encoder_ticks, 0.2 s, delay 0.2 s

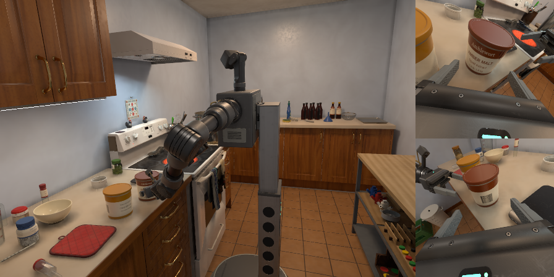R joints 55 10 -105 114 17 -50 -127, 404 169 1029, 46 80 -38, 87 -50 1, 110. L joints 54 85 -114 114 24 16 -116, 409 373 998, 64 -68 -37, -69 -72 12, 110. Torso joints 866. Base. Camera -212 1351 1495, 31 -92 -22, -95 -31 -4
2675,2164,849,3345,2247,1482,607,110,2667,3012,747,3347,2318,2225,723,110,866,0,0,2048

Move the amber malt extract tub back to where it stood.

2675,2167,848,3352,2250,1480,603,110,2695,2958,696,3327,2363,2177,649,110,866,0,0,2048
